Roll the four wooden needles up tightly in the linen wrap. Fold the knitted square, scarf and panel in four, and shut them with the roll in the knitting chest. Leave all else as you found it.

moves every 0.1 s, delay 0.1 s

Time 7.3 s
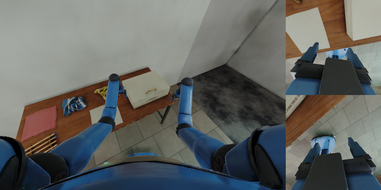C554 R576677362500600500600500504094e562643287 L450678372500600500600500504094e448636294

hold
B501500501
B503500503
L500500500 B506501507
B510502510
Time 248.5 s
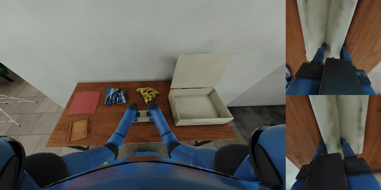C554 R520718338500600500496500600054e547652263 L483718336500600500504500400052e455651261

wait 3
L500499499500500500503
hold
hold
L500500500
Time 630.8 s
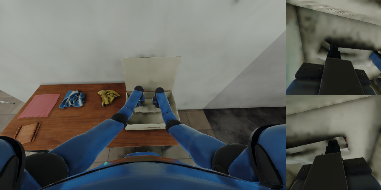C554 R535712370500600500600500504005e547640292 L493708371501600500600499504002e467630298

hold
hold
hold
hold
hold
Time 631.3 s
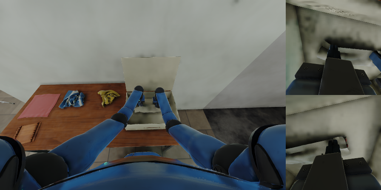C554 R535712370500600500600500504005e547640292 L493708371501600500600499504002e467630298

hold
hold
hold
hold
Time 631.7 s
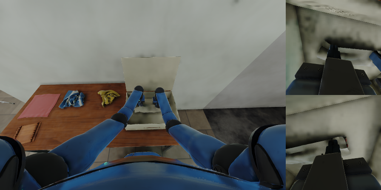C554 R535712370500600500600500504005e547640292 L493708371501600500600499504002e467630298

hold
hold
hold
hold
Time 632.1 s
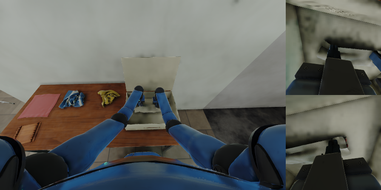C554 R535712370500600500600500504005e547640292 L493708371501600500600499504002e467630298

hold
hold
hold
hold
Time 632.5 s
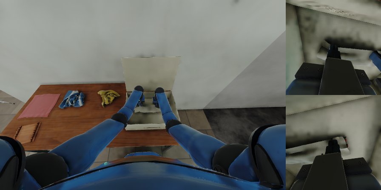C554 R535712370500600500600500504005e547640292 L493708371501600500600499504002e467630298

hold
hold
hold
hold
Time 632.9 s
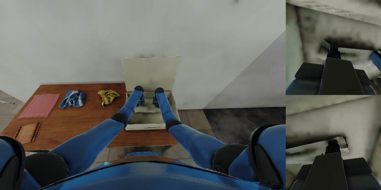C554 R535712370500600500600500504005e547640292 L493708371501600500600499504002e467630298

hold
hold
hold
hold
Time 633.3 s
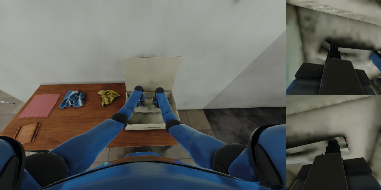C554 R535712370500600500600500504005e547640292 L493708371501600500600499504002e467630298

hold
hold
hold
hold
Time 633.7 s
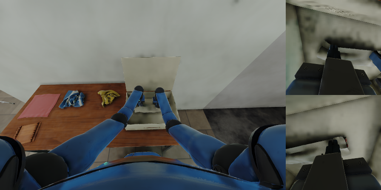C554 R535712370500600500600500504005e547640292 L493708371501600500600499504002e467630298

hold
R500501500
R499500500
hold
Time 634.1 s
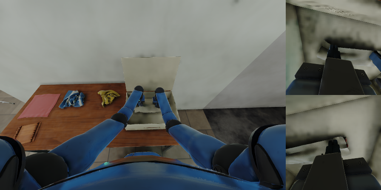C554 R535712370500600500600500504005e547640292 L493708371501600500600499504002e467630298

R500500500
R500499499
R500499499500500500500
R500499500500500500495
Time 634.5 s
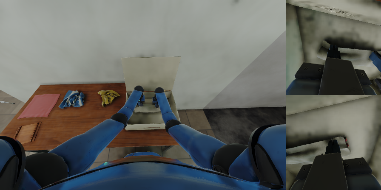C554 R534712370500600500600500504004e547640292 L493708371501600500600499504002e467630297

hold
hold
hold
hold
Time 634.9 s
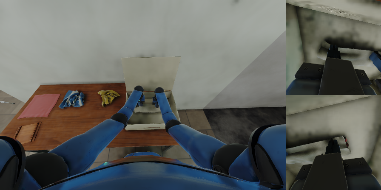C554 R534712370500600500600500504003e547640292 L493708371501600500600499504002e467630297

hold
hold
hold
hold
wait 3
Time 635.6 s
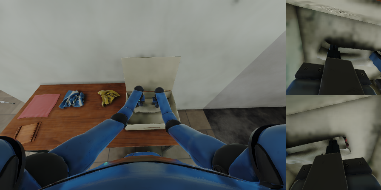C554 R534712370500600500600500504003e547640292 L493708371501600500600499504002e467630297

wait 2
R501498499 L499498499
R501496498 L499497498
R500494497 L500496497
R500492497 L500495497
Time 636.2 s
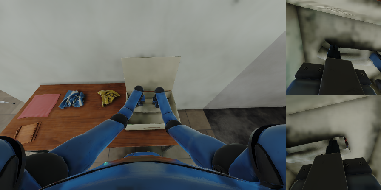C554 R534710369500600500600500504003e547641291 L493707370501600500600499504002e467631296

R500490497 L500494496
R500489496 L501493496
R500489496 L501493496
R499489496 L501493496
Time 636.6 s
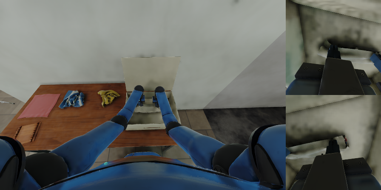C554 R534706368500600500600500504003e547642289 L493704369500600500600500504002e466633294

R499490497 L501494496
R499491497 L501494497
R499493497 L501495498
R499495498 L501497499
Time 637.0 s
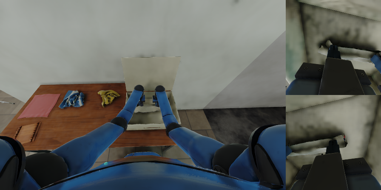C554 R534702367500600500600500504003e547643288 L493702368500600500600500504002e466634293

R500498499 L501499499
hold
hold
R500499500
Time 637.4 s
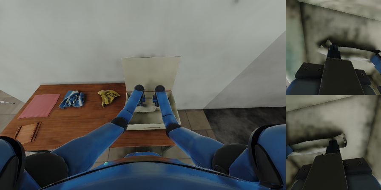C554 R534701366500600500600500504003e547643287 L494701367500600500600500504002e466634293

hold
hold
hold
hold
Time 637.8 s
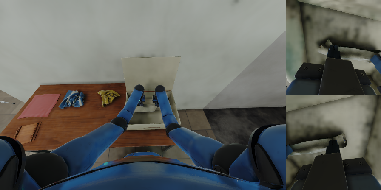C554 R534701366500600500600500504003e547643287 L494701367500600500600500504002e466634293

hold
hold
hold
hold
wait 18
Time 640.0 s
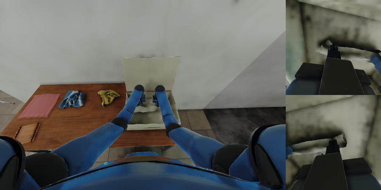C554 R534701366500600500600500504003e547643287 L494701367500600500600500504002e466634293

hold
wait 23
R500502500
R501505499
R501507499
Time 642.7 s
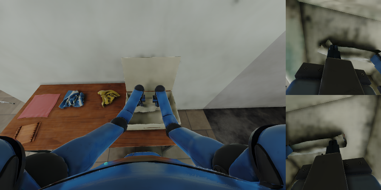C554 R534702366500600500600500504003e547643287 L494701367500600500600500504002e466634293

R501510499
R501511499
R502510499
R502508499
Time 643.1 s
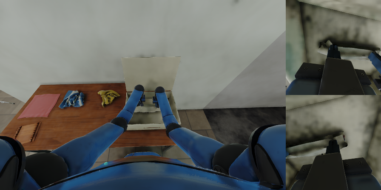C554 R534707366500600500600500504003e547643287 L494701367500600500600500504002e466634293

R501506499500500500523
hold
R501501500
hold
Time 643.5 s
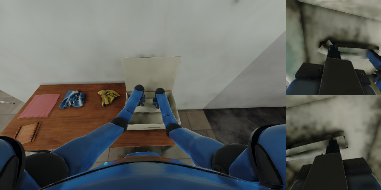C554 R534709366500600500600500504007e547643287 L494701367500600500600500504002e466634293

hold
hold
hold
hold
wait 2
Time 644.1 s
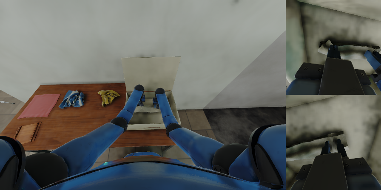C554 R535709366500600500600500504026e547643287 L494701367500600500600500504002e466634293

R500499500
R500497500 L500499499
R501494500 L500498498
R502490500 L500497498
R502487499 L500497497
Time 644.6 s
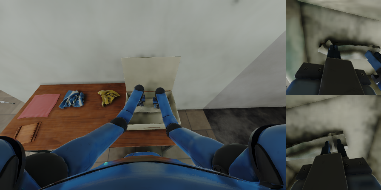C554 R535707366500600500600500504026e547643287 L494701367500600500600500504002e466635292

R503485500 L501497497
R503485500 L501497497
R503484500500496500500 L501496497
R503486499500492500503 L500496496
